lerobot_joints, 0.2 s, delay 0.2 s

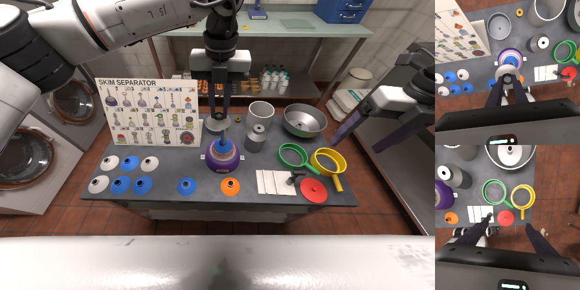R joints 113 79 -105 112 -84 95 -136, 386 -401 249, 0 0 -100, -21 -98 0, 104. L joints 99 8 -85 76 -83 98 -113, 479 -6 285, -1 1 -100, -4 -100 -1, 24. Torso joints 349. Base. Camera 143 -1 587, 58 0 -81, 0 -100 0
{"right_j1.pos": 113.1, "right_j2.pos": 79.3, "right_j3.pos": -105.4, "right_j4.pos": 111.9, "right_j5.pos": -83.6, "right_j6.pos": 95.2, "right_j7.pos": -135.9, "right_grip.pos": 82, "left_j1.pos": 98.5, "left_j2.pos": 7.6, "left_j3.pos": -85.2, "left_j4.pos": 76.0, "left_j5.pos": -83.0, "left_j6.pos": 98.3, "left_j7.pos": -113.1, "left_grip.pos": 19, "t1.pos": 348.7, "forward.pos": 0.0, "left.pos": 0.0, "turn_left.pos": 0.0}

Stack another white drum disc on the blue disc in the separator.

{"right_j1.pos": 113.1, "right_j2.pos": 79.4, "right_j3.pos": -105.4, "right_j4.pos": 111.8, "right_j5.pos": -83.5, "right_j6.pos": 95.2, "right_j7.pos": -136.0, "right_grip.pos": 82, "left_j1.pos": 97.4, "left_j2.pos": 4.2, "left_j3.pos": -86.0, "left_j4.pos": 71.4, "left_j5.pos": -84.5, "left_j6.pos": 96.5, "left_j7.pos": -113.9, "left_grip.pos": 14, "t1.pos": 348.7, "forward.pos": -0.1, "left.pos": 0.0, "turn_left.pos": 0.0}
